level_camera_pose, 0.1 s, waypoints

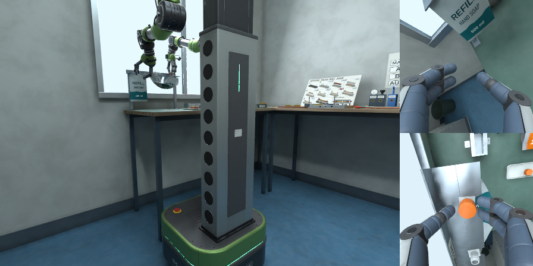R -223 -244 1636, -1 100 0, 58 0 -82, 34, tips 0 -26 145, 12 25 146, -12 25 147. L -363 -182 1284, -56 66 49, 80 59 11, 32, tips 0 25 146, 12 -24 147, -12 -24 147. Base. Camera 864, 0 15 99, 100 1 0
R444439659499600500558500418034t500500500i500500500m500500500 L409454571444566549580559511032t500500500i500500500m500500500 B500500500

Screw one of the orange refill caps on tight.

R444439659499600500554500416025t500504500i500496500m500494499 L409455571444566550580559511031i500500499 B501500500
